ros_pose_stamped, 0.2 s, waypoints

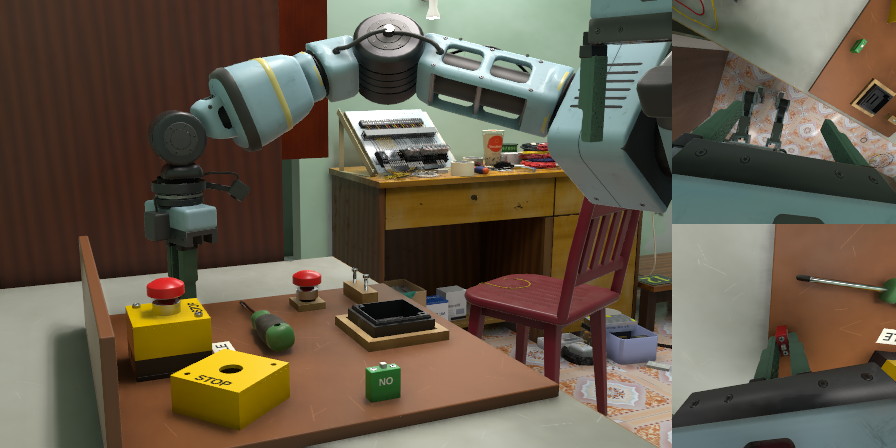R 529 -629 42, 0 -1 -100, -7 100 -1, 15. L 359 -69 275, 0 0 -100, 0 -100 0, 110. Base. Camera 936 244 312, -60 -78 -19, -79 61 -1
right_pose: {position: {x: 0.5294, y: -0.6291, z: 0.0424}, orientation: {x: -0.035, y: 0.999, z: -0.003, w: 0.001}}
right_gripper: {position: 0.0149}
left_pose: {position: {x: 0.3592, y: -0.0688, z: 0.2747}, orientation: {x: 1.000, y: 0.000, z: 0.000, w: 0.000}}
left_gripper: {position: 0.1100}
base: {forward: 0.0000, left: 0.0000, turn_left: 0.000}

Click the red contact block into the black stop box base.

right_pose: {position: {x: 0.5293, y: -0.6292, z: 0.0431}, orientation: {x: -0.035, y: 0.999, z: -0.001, w: 0.001}}
right_gripper: {position: 0.0002}
base: {forward: -0.0001, left: 0.0000, turn_left: 0.000}
